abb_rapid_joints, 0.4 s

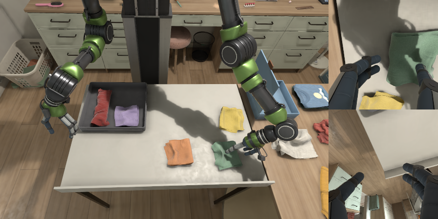R joints 11 -11 112 -36 -80 -81, 465 -351 162, 42 0 -91, 20 98 9, 77, tips 0 -48 145, 12 46 146, -12 46 146. L joints 34 30 40 33 -95 51, 520 446 40, 0 -2 -100, 0 -100 2, 71, tips 0 75 146, 12 -13 147, -12 -13 147. Torso joints 777. Base. Camera 828 35 868, -55 5 -83, 4 100 3
T_ROB_R: MoveAbsJ [11.4,-11.0,111.9,-35.8,-80.3,-80.5], vmax, fine, tool0;
T_ROB_R: g_MoveTo 77.1;
T_ROB_R: Set_thumb [0.0,-47.8,145.2];
T_ROB_R: Set_index [11.5,46.4,146.4];
T_ROB_R: Set_middle [-11.5,46.4,146.3];
T_ROB_L: MoveAbsJ [34.4,30.5,39.6,33.1,-95.4,50.8], vmax, fine, tool0;
T_ROB_L: g_MoveTo 71.4;
T_ROB_L: Set_thumb [0.0,75.2,145.8];
T_ROB_L: Set_index [11.5,-13.2,147.2];
T_ROB_L: Set_middle [-11.5,-13.4,147.2];
Set_torso [777.0];
Set_base [0.0,0.0,0.0];

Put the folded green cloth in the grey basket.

T_ROB_R: g_MoveTo 77.6;
T_ROB_R: Set_thumb [0.0,-48.1,145.2];
T_ROB_R: Set_index [11.5,46.8,146.4];
T_ROB_R: Set_middle [-11.5,46.7,146.3];
T_ROB_L: MoveAbsJ [34.2,25.6,49.6,35.8,-93.8,61.7], vmax, fine, tool0;
T_ROB_L: g_MoveTo 82.5;
T_ROB_L: Set_thumb [0.0,61.5,145.5];
T_ROB_L: Set_index [11.5,-37.3,146.8];
T_ROB_L: Set_middle [-11.5,-37.0,146.8];
Set_base [0.0,-0.2,0.0];
